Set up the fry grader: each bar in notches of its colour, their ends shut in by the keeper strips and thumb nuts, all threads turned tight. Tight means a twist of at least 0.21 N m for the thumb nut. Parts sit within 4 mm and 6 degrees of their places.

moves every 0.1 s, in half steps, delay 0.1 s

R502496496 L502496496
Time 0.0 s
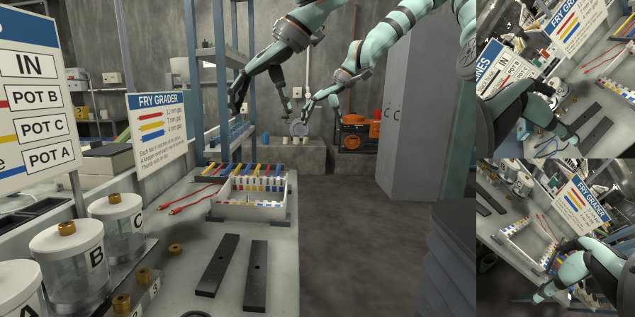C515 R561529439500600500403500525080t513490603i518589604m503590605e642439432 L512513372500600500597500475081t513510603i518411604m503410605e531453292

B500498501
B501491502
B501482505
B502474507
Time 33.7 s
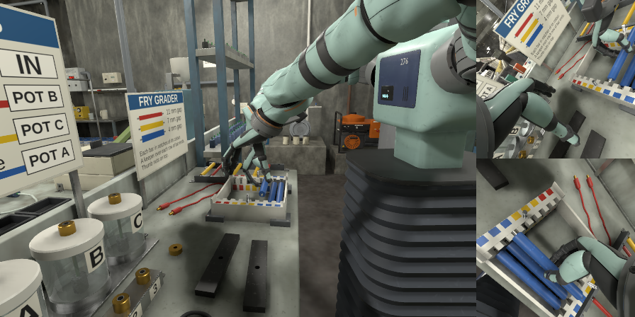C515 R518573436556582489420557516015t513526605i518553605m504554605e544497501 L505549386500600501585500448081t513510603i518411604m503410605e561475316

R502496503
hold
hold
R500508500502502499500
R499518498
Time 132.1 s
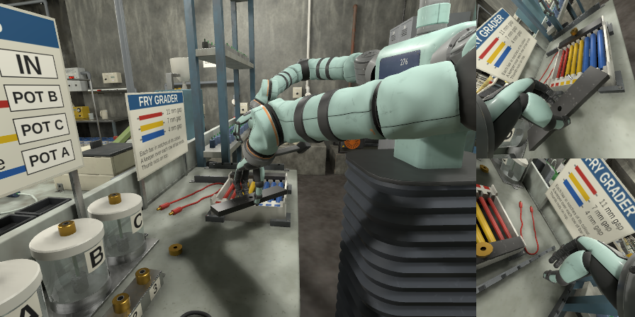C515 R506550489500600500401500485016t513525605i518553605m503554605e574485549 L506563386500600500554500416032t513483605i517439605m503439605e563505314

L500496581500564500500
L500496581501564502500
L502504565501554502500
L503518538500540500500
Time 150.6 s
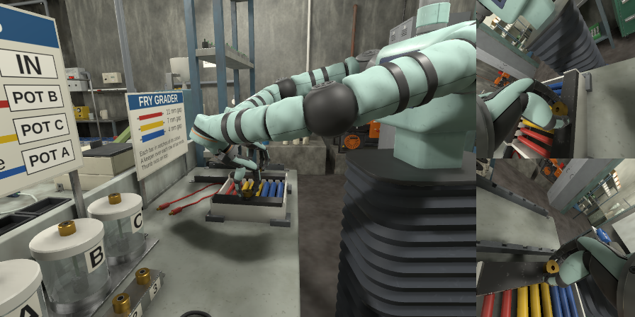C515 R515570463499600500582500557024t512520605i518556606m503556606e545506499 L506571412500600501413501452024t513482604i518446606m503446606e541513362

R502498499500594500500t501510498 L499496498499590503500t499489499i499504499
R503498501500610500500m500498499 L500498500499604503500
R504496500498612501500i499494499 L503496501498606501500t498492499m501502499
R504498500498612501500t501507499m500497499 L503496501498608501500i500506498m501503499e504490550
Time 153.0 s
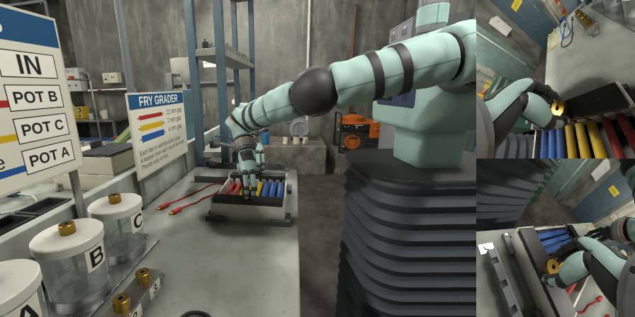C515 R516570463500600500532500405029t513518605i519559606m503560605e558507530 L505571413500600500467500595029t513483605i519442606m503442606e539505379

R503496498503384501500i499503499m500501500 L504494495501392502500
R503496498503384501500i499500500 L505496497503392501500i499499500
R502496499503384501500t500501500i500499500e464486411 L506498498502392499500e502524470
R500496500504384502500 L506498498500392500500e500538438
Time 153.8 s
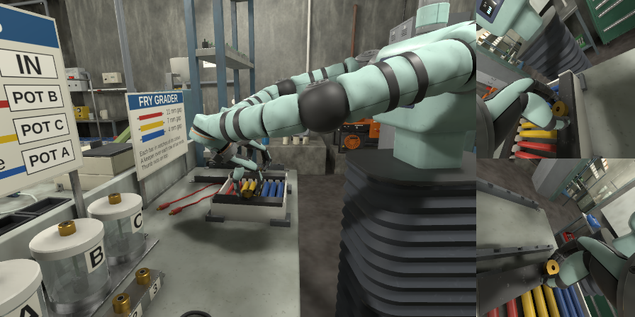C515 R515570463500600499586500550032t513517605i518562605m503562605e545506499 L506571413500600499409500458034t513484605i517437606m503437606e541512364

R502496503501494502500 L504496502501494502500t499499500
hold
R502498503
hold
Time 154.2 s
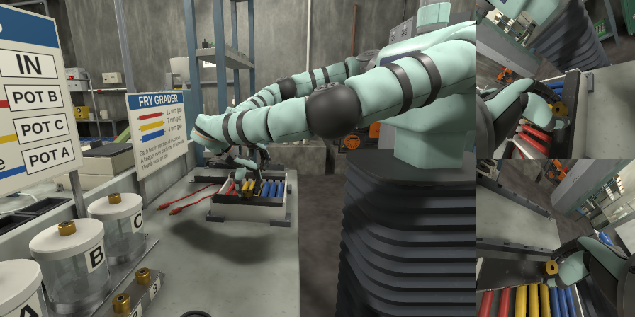C515 R515570463500600500578500562032t513517605i518562605m503562605e544505498 L506571413500600500416500445034t513483605i517437606m503437606e541513360

hold
hold
hold
R503498501
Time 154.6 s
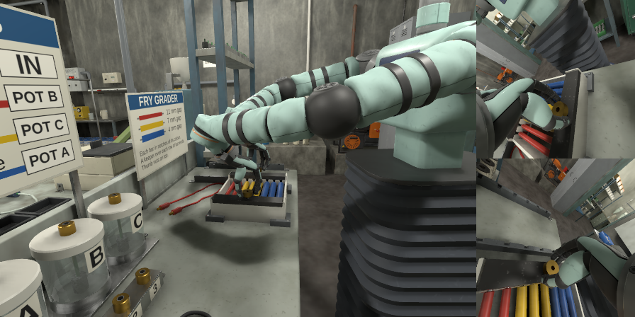C515 R515570463500600500578500562032t513517605i518562605m503562605e544505498 L506571413500600501416500446033t512483605i517437606m503437606e541513360

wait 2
Rt499502500i500499500m500499500 Lt500498500i500503500m500502500
R502496499499502498500t499506500i500495500m500495500 L503498501497502499500t500494500i500507500m500506500
R502496499499504498500 L503498501497504499500
R503496501500506500500t500501500i500495500m500495500 L503496501500508500500t500500499i500508500m500506500
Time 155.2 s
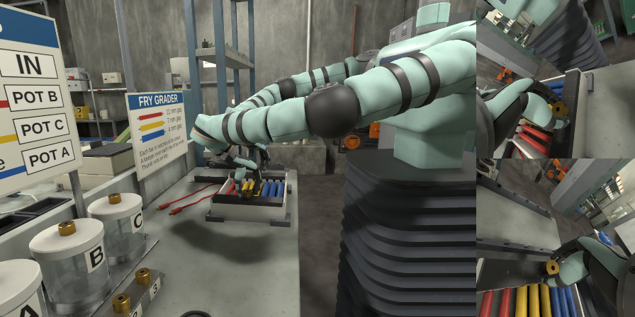C515 R515570463500600500579500562030t513518605i518561605m503561605e544505498 L506571413500600500416500446030t512482605i517440606m503439606e541513361

R504496502500512500500i500495500m500495500 L503496501500512500500t500501499m500506499
R504496502500524500500i500499500m500495500 L506496501500522500500i500502499m500506499
R503496501500558500500t500504499i500499500m500499500 L504498500500556500500t500498500i500505499m500501500
R504498500500594500500t501510498i500497499m500500499 L502498499501590502500t500493499i500506498m500500499
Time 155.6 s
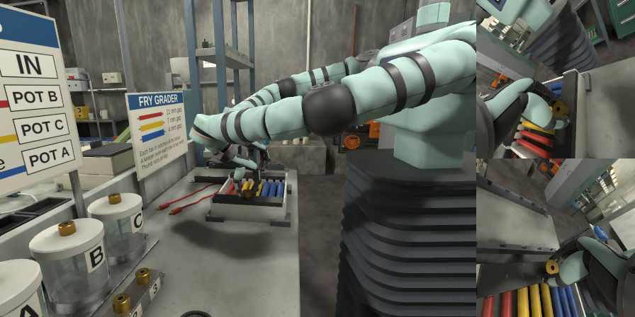C515 R515570463500600500585500553025t512518605i518556606m503556606e544505498 L506571413501600500410500455025t513483604i517445606m503446606e541513364

R503498501500610500500t501511498i500495499 L500496500499604503500t500490498i500507498m500501499
R503498501500612500500m500498499 L501496502498608501500t499491499
R504498500498612501500m500497499 L501496502498608501500e506490553
R506498498498612501500t502508499 L501496502498606501500t499494499e501484523
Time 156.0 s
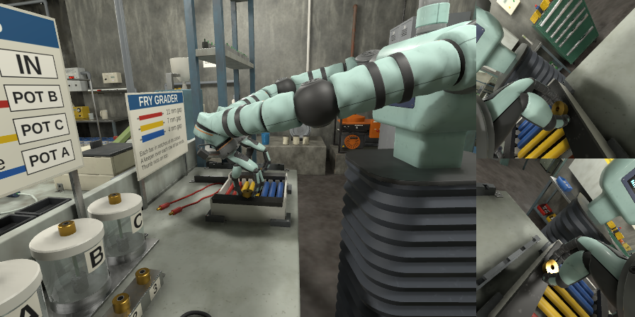C515 R515570463500600500597500477023t512521605i518557606m503557605e547506508 L505571412500600501404500528023t514481604i518445606m503445605e541511381

R503498498500612500500 L502496499498608501500e493476497
R503498498500612500500 L501496497500608500500e491482479
R503498498498612501500 L501496497500608500500e493494467
R502498499498610501500 L500496500500606500500
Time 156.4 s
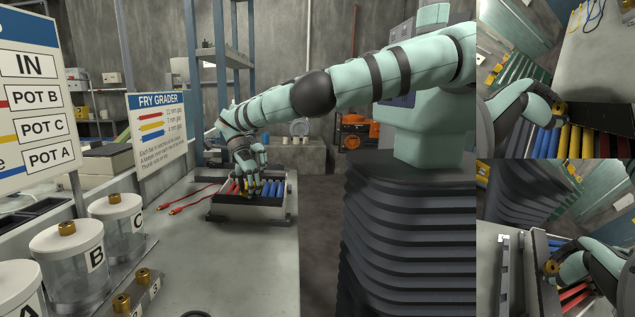C515 R516570463500600501555501416023t512521605i518556606m503556605e555506527 L505571413500600500446500584023t513480604i518444606m503445605e540507380

R501498497499600503500e529462545 L500498500500596500500
R501498497499588503500 L501496502500584500500
R503498498498570501500 L501496502501566502500
R503496498497536499500 L501496502501534502500
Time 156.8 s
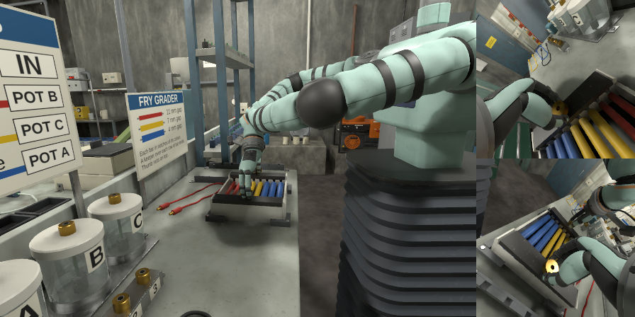C515 R515570463500600501478501403023t513521605i519557606m503556605e562498538 L505571413500600500519500598023t513480604i518444606m503445605e540512370

hold
R502498499
Rt502508498 L503496501
R503496498500498500500t501505499i499497499m500499500 Lt501497500i500505499
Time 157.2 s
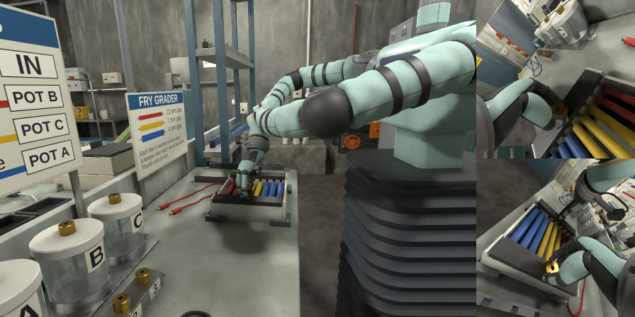C515 R515570463500600500455500410023t512520605i518556606m503556605e562495539 L505571413500600500541500591023t512480604i518444606m503445605e541515366

R503498498500492500500t500501500i500499500m500499500 L503496501500492500500t500499500i500501500m500501500
R502498499501476502500t500499500i500501500m500501500 L503496501502474499500t500501500i500499500m500499500
R503498501501442502500t500499500i500502500m500502500e495540489 L503498501502444499500t500501500i500498500m500498500
R503498501500414500500t500498500i500503500m500503500 L503498498500418500500t501502500i500498500m500498500
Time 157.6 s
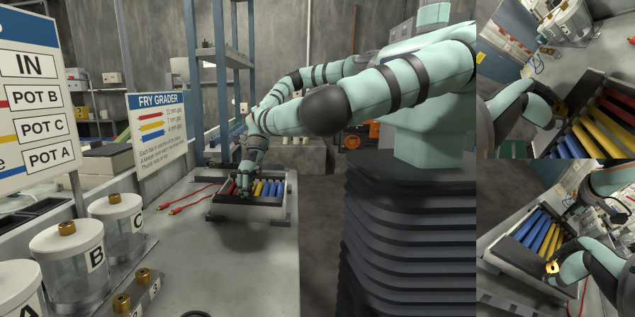C515 R515570463500600500464500407025t513519605i518557606m503556605e562496538 L505571413500600500533500594025t511481604i518443606m503444606e541513368

R503496501499398498500t500498500i500503500m500503500 L503496498500402500500t501503500i500498500m500497500
R503496501499388498500t500496500i500505500m500504500 L503496498500396500500t500504500i500497500m500496500
R503496498500384500500t500498500i500503500 L502496496500392500500t500502500m500497500
R502496496501384502500 L504494495501392502500t500499500i500496499m500497500
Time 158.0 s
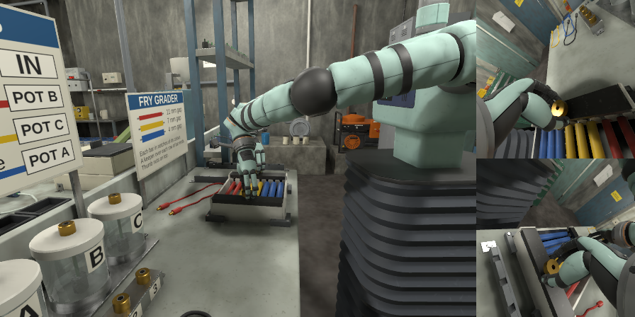C515 R516570463500600500526500404030t513517605i518560606m503560605e557506530 L505571413500600500473500596029t512483604i518441606m503442606e539505380

R503496498501386502500 L505494497501394502500t501499500i500498499
R503496498503386501500e460490405 L506496498500394500500
R502496499503384501500t500501500 L506498498500392500500e500528467
R500496500504384502500 L506498498500392500500i500501500e502542430
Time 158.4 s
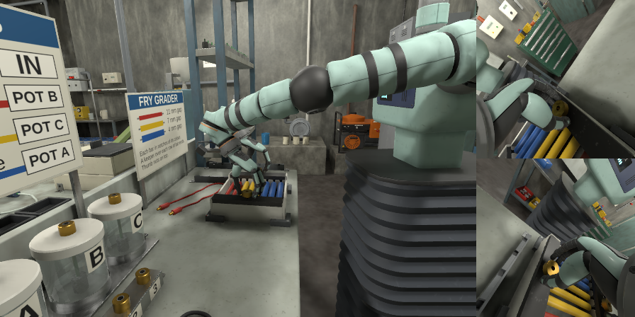C515 R516570463500600498595499469034t512516605i518562606m503562605e548507510 L505571413500600500406500535033t512484604i518437605m503438606e540505383

R500496500504386502500e485488440 L507498496502392499500e504544407
R498496501504390502500 L505496497501398502500e510534401
R500496500504428502500 L503496498501434502500
hold
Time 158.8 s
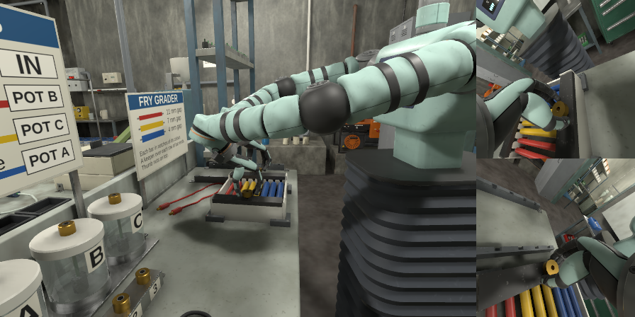C515 R515570463501600499585500553033t513517605i518562606m503562605e544505498 L506571413500600499411500455033t513484604i518438605m503438606e541513364

R503498505501496502500
L502498503500500500500
hold
R502496499
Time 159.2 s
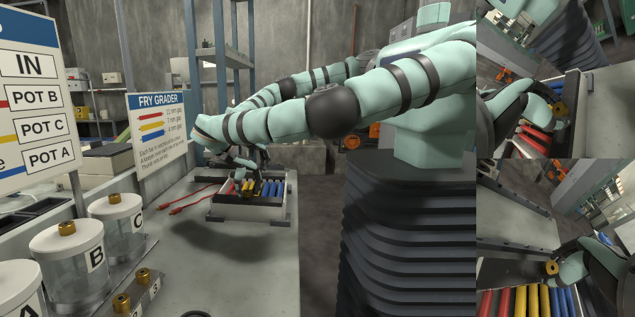C515 R515570464500600500578500563033t513517605i518562606m503562605e544505498 L506571413500600500416500446033t513484604i518438605m503438606e542514361

L503496498
Rt500508500i499493500m500495500 Li500505500m500506499
R503496501501502502500 L503496498500502500500
R503496501501504502500i500493500m500495500 L503496498501504502500i500505500m500506500
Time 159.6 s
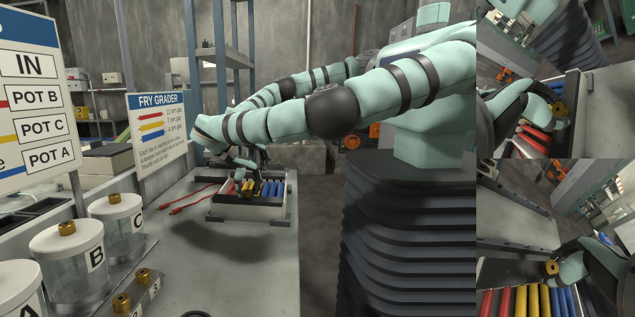C515 R515570463500600500578500563031t513518605i518561606m503561605e544505498 L506571413500600500416500446032t513484604i518439605m503439606e542514361

R503496501500506500500t500502499i500495500m500494500 L503496501501506502500i500505500m500505500
R503498501500508500500i500498499m500494500 L503496501500508500500i500505500m500505500
R503498501500512500500t501507498i500495498m500499499 L504496500500514500500i500505500m500501500
R503498501500536500500t501512498i500493498m500499499 L504496500500534500500t500497500i500501500m501501500
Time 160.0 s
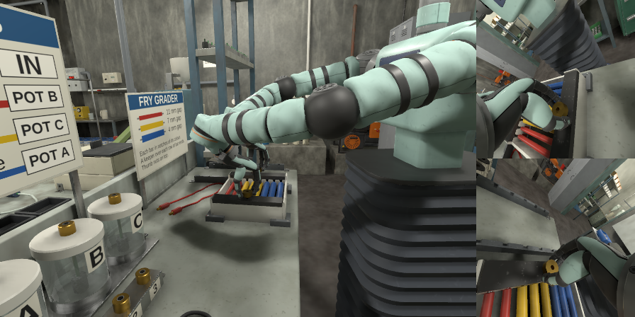C515 R515570463500600500581500559024t512519605i518557606m503556606e544504498 L506571413500600500414500450026t513484604i518445606m503445606e541514361

R502498499500576500500t502514498 L501498497498570501500t500493499i499503499m501502499
R503496501500602500500t502512498 L500498500498596501500t500494499i499502499m500502499
R506496501498610501500m500498499 L501496502498606501500
R504498500498612501500i499492498 L502496499498608501500i500505498
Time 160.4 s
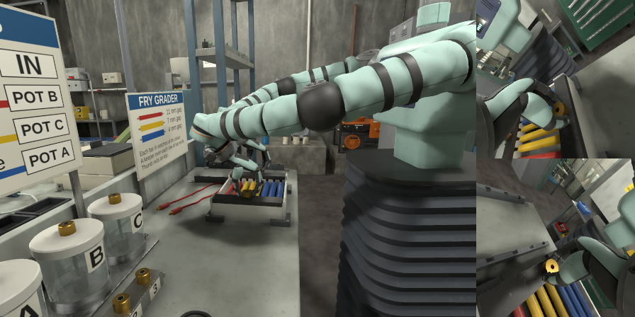C515 R515570463500600501599500512023t512521605i519557606m503557606e545504501 L505571412500600501400500496024t513482604i518445606m503445606e540512375

R504498500500612500500 L502496499498606501500i500506498m501503499e502484537
R505496497500612500500e535500587 L501496497498606501500t499496500i500507498e495474510
R504498495498614501500 L501496497500608500500e492478488
R502498496498612501500t501510498i499495499 L501496497500608500500m500503499e493486474
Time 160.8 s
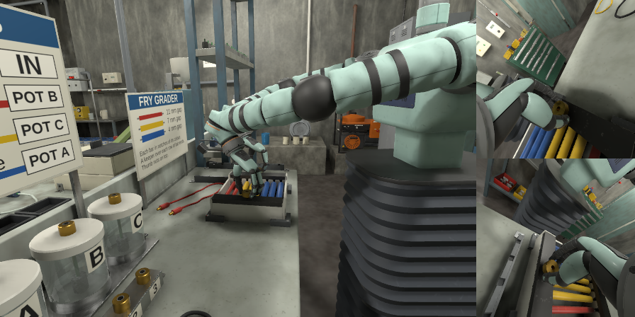C515 R516570463500600501573501432022t512521605i519555606m503556605e551505519 L505571412500600500429500570024t513481604i518444605m503445605e540508382

R500496496498612501500 L502498499500608500500
R500498496498606501500 L502498499500600500500
R500498496498592501500t501511497i499494498e523460535 L502498499500586500500i500506499
R498498497498582501500m501497499e503440512 L501498502501576502500
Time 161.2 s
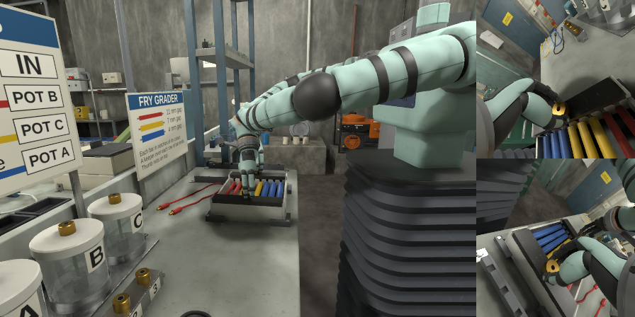C515 R516570463500600502507502400022t513521605i518556606m503557605e560501535 L505571412501600500493500600023t513481605i518444605m503446605e540509374

R498496497498560501500 L501496502501556502500
R500496496497528499500i499494499e495474496 L502496499502526499500
Li499507498
R499496498 Lt500496499
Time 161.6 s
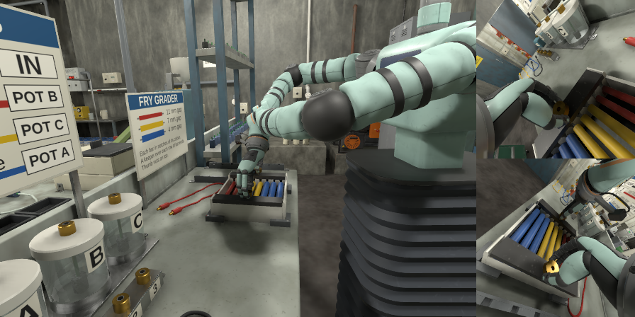C515 R516570463501600500455500411022t512520605i518555605m504556605e561491537 L505571412501600500541500591023t513481605i518444606m503446605e542516366

L503498501501500502500
Lt501496499i500506498
hold
R499496498501496502500t501506499i500497499m500499500 L504496502500496500500t500498500i500503500m500501500
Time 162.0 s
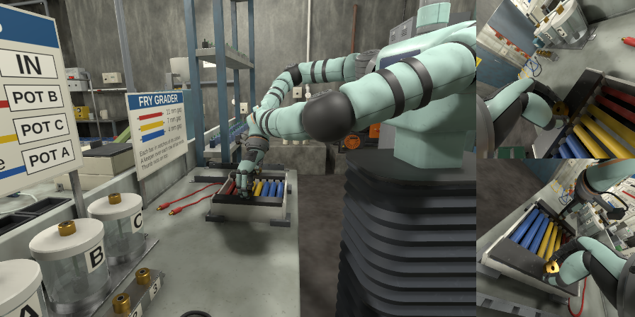C515 R516570463501600500455500411022t512520605i518555606m504556605e560491537 L505571412500600500542500591023t512481604i518445605m503446605e542516366

R501496497501492502500t500501500i500501500m500499500 L503496501500492500500t499500500i499500500m500500501
R499498498501472502500t500499500m500501500e504532502 L503498501500472500500t500501500i500499500m500499500
R500498500503438501500t500499500i500502500m500502500 L504498500501440502500t500502500i500499500m500498500
R503498501502412499500t499498500i500502500m500503500 L503496498501418502500t501503500i500498500m500498499
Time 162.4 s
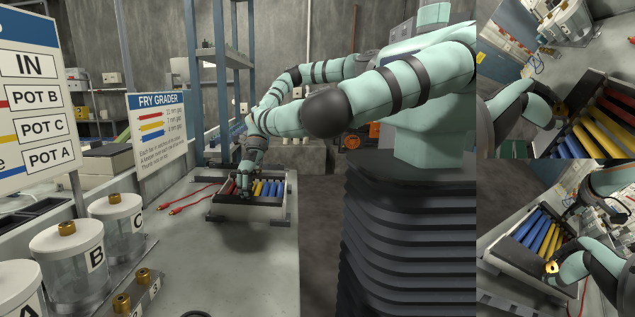C515 R516570463500600500460500408024t513519605i518556606m504556605e561493537 L505571412500600499536500593025t512482605i518444606m503445606e541514368

R502498499499396498500t499498500i500502500m500504500 L503496498502404499500t500503500i500497500m500497500
R502496499497388499500t500497500i500506500m500505500 L503496498502396499500t500503500i500496500m500497500
R503494498500386500500t500498499i499505499 L505496497500392500500t500501500m500497500
R503496498500386500500t500499499i499503499m500502500 L505496497500392500500t500499500i500497500m500496500
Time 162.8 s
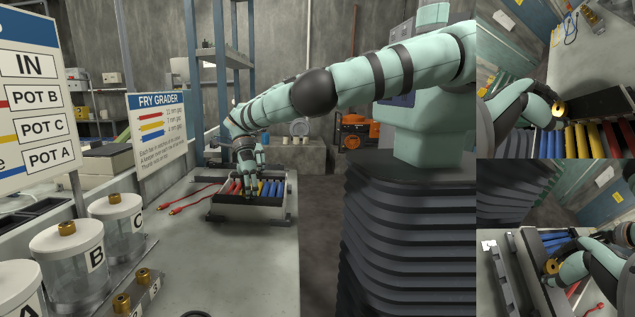C515 R515570463500600500538500408031t513517605i518560606m504560605e556504529 L505571413500600500462500592031t512485604i518440606m503442606e539506380

R503496498502384499500t500500499e453500402 L504496495500392500500
R502496499503384501500i500499500 L505496497501392502500
R500496500504384502500 L506496498501392502500e499522458
R502496499504384502500 L506496498502392499500e502538432
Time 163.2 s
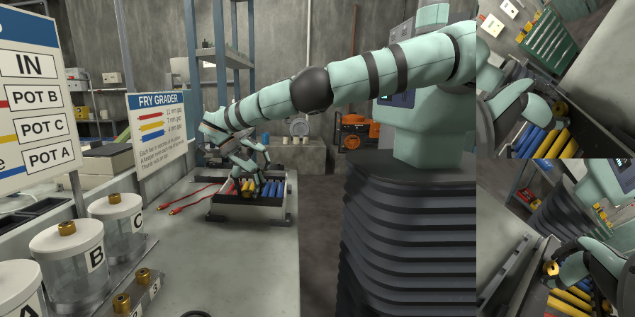C515 R516570463501600499596499471034t513516604i517563605m504563605e547505509 L505571413500600500406500533034t512484604i518438606m503438606e540505382

R502496499504386502500e486488442 L507498496502392499500i500501500
R500496500504394502500 L505498497500400500500e508526402
R500494500503434501500 L504494500501440502500
R503498501501478502500 L504496500503480501500
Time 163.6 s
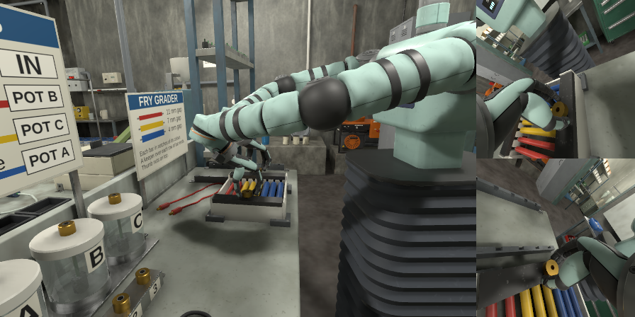C515 R515570463500600500584500554033t513516604i518562605m504563605e544503498 L506571412500600499411500454033t512484604i518438606m503438606e540511363

R502498503501496502500
L502498503
hold
hold
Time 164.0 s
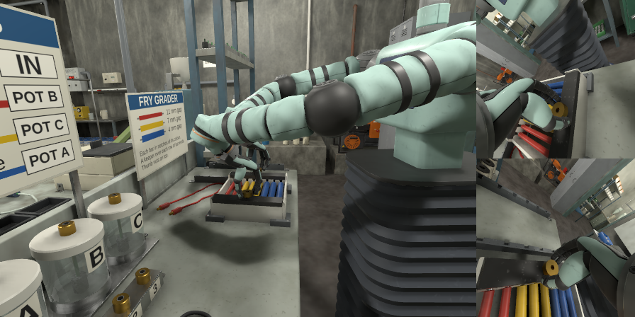C515 R515570463500600500578500562033t513516604i518562605m504563605e544503497 L506571413500600500416500446033t512484604i518438606m503438606e541512360

hold
R503498501498502501500t500504500i500495500m500495500 L504498500498502501500t500495500i500507500m500506500
L503498501
R504498502500504500500t500504500i500495500m500495500 L501496502500504500500t500495500i500507500m500506500
